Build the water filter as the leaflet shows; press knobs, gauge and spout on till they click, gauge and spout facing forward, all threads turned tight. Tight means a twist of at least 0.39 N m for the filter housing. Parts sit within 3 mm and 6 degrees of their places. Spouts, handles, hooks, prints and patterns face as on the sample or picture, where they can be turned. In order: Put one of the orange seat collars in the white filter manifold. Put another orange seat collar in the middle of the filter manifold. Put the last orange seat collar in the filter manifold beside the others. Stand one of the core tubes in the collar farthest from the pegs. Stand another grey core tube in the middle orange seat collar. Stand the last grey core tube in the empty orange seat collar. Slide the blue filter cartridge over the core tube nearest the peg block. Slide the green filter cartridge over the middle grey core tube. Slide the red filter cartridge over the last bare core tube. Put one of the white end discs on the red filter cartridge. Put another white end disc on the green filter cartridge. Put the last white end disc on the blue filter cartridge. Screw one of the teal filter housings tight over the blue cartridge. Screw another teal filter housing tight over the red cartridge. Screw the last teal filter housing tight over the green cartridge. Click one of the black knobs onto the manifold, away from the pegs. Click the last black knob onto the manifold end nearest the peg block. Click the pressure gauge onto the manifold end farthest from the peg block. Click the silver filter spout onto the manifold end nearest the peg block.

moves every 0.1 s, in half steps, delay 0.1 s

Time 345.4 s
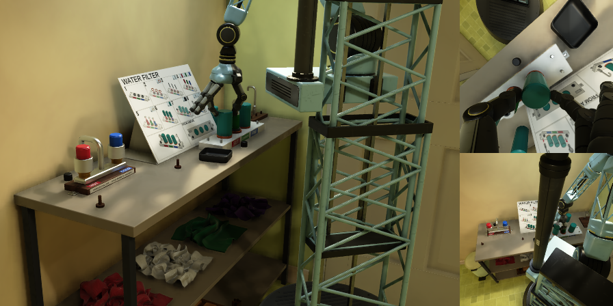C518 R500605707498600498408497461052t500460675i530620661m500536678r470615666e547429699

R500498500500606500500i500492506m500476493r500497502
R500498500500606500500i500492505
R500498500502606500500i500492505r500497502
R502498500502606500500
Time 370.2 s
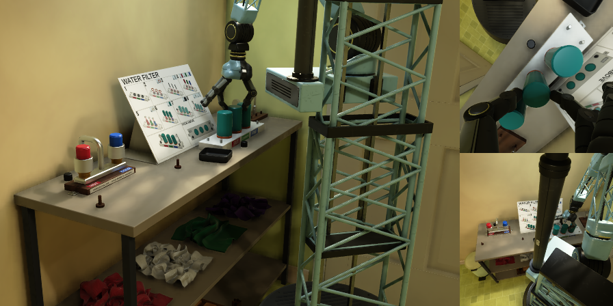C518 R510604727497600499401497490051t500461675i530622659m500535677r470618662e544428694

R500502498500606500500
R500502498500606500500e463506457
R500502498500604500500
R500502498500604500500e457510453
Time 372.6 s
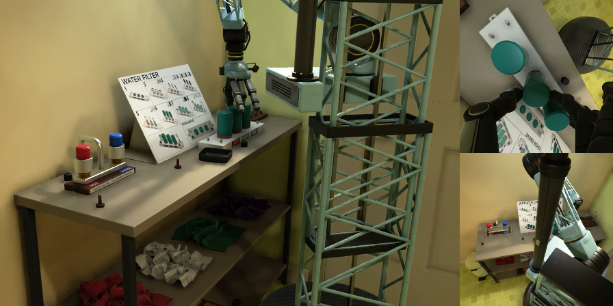C518 R510604727502600499536498407051t500462675i530622659m500536678r470619662e495456644

R500502498500548502500e489518493
R500502498498524502500
hold
hold
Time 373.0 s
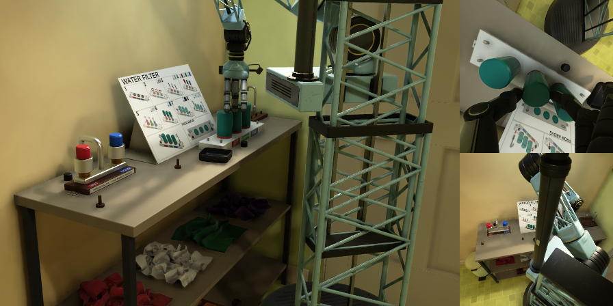C518 R510604727501600498499498400051t500461675i530622659m500536678r470619662e493459642

R500502498500502500500t500517496m500475493
R500502498500504500500t500508499m500489498r500501499
R500502498500504500500t500499500m500500501r500501500
R500502498500500500500m500501500
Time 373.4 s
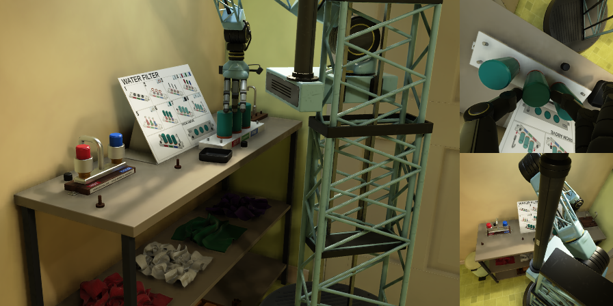C518 R510604727501600498497498400051t500461675i530622659m500536678r470618662e493459642

R500494498500482500500r500501499
R500486500500460500500t500500499m500501500r500500501
R502484500500436500500t500499500m500502500r500498502
R502488500500416498500t500495500m500506500r500501500e523470513
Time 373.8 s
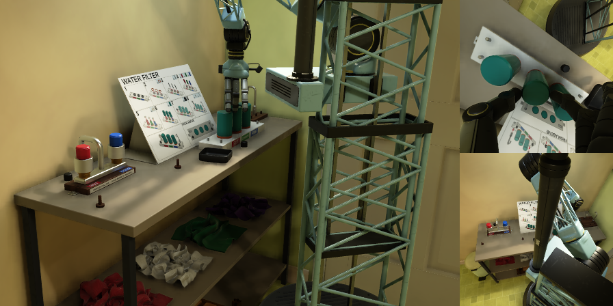C518 R510603727501600498510498401055t500459675i530622659m500537678r470619662e494457642

R500494500500408498500i500502499r500504496e522472515
R498498498500406500500i500502498r500506495
R502500500500406500500i500502498m500502500e527466525
R502500500500406500500
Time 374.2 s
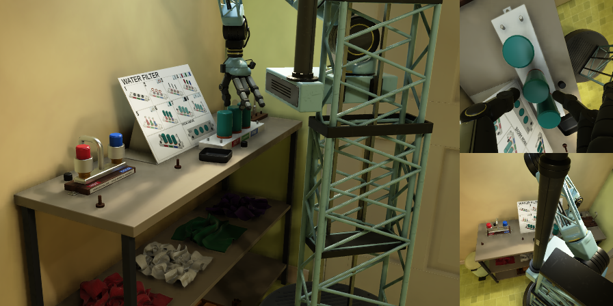C518 R509601727503600499569497427064t500455675i530623658m500542678r470618662e500450646

R500500498500406500500r500504496
R500500500500406500500e533468530
R502498500500406500500
R500498500500404500500r500504496
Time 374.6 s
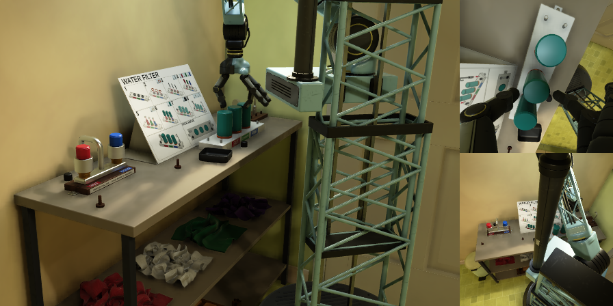C518 R510601727503600501599497489065t500455675i530624657m500543678r470622660e507443652

R500498500500404500500r500503497
R502500500500404500500e538472539
R500500500500402500500
R500500498500400500500r500503497
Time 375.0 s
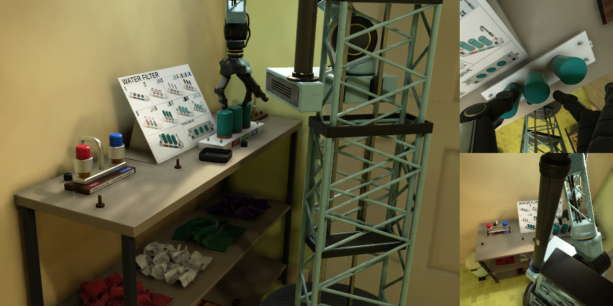C518 R510601727502600503582497558065t500455675i530624657m500543678r470620661e515436660

R502498500500398500500
R502498500500398500500r500503497
R500500500500396500500r500503497
R502500500498396500500r500503497e539484545
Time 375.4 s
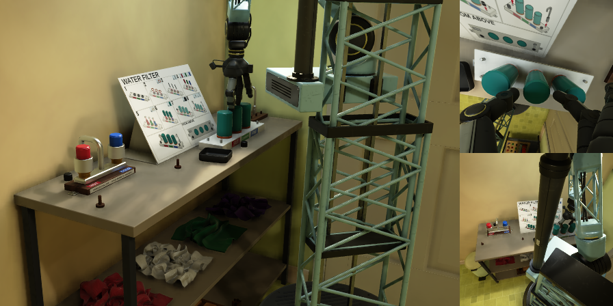C518 R510601727501600504519496598065t500455675i530624657m500543678r470619662e525430670

R502498500498396500500r500507494
R502498498500396500500
R502500500500396500500r500508493
R502500502500396500500r500503497
